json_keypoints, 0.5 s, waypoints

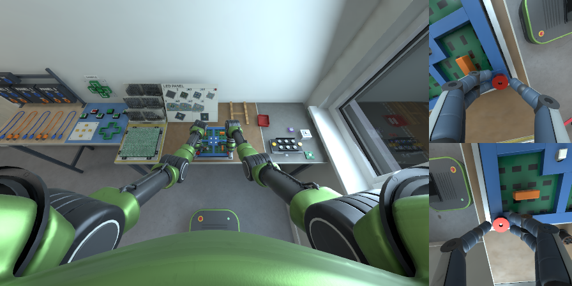R 545 -104 903, 1 1 -100, 100 -1 1, 30, tips 0 -24 145, 12 23 147, -12 23 147. L 545 116 903, 1 0 -100, -89 46 -1, 30, tips 0 24 146, 12 -23 147, -12 -23 146. Base. Head 0 60. Camera 103 -1 1815, 50 0 -87, 0 -100 0
{"right": {"points": [543.7, -104.5, 1022.7, 519.8, -103.4, 902.5, 570.2, -103.9, 903.0], "thumb": [0.0, -24.4, 145.1], "index": [11.5, 23.1, 146.6], "middle": [-11.5, 23.1, 146.5]}, "left": {"points": [543.7, 116.0, 1022.9, 522.5, 128.0, 902.7, 567.2, 104.8, 903.1], "thumb": [0.0, 24.2, 145.7], "index": [11.5, -23.3, 146.5], "middle": [-11.5, -23.3, 146.1]}, "base": [0.0, 0.0, 0.000], "head": [0.000, 1.049]}

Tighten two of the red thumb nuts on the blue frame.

{"right": {"points": [544.5, -105.7, 1023.4, 538.2, -129.0, 903.2, 551.4, -80.2, 903.6], "thumb": [0.0, -24.5, 145.1], "index": [11.5, 23.2, 146.6], "middle": [-11.5, 22.9, 146.4]}, "left": {"points": [544.7, 114.7, 1023.2, 528.0, 96.5, 903.1, 561.7, 134.1, 903.4], "thumb": [0.0, 23.7, 145.6], "index": [11.5, -22.8, 146.2], "middle": [-11.5, -23.5, 146.1]}, "base": [0.1, 0.0, 0.000], "head": [-0.001, 1.049]}
